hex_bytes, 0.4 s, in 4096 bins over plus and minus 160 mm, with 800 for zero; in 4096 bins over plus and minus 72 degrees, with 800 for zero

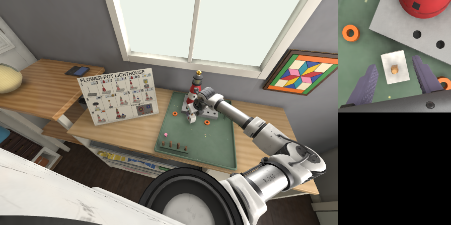R 144 615 495, -11 94 32, 93 -1 38, 54. Base. Camera 696, 0 78 63, 100 0 0

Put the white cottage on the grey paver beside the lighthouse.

7957FE914800800800817800800800
